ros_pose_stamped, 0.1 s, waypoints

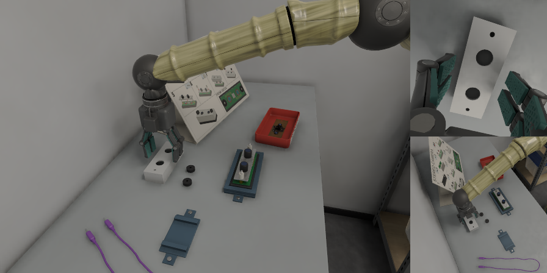R 1014 -65 53, 0 0 -100, -99 -16 0, 74. Camera 609 433 498, 40 -74 -54, -89 -45 -5
pose: {position: {x: 1.0140, y: -0.0650, z: 0.0531}, orientation: {x: 0.763, y: -0.646, z: 0.000, w: 0.001}}
gripper: {position: 0.0738}

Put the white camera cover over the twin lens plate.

pose: {position: {x: 1.0146, y: -0.0646, z: 0.0367}, orientation: {x: 0.765, y: -0.645, z: 0.002, w: 0.000}}
gripper: {position: 0.0747}
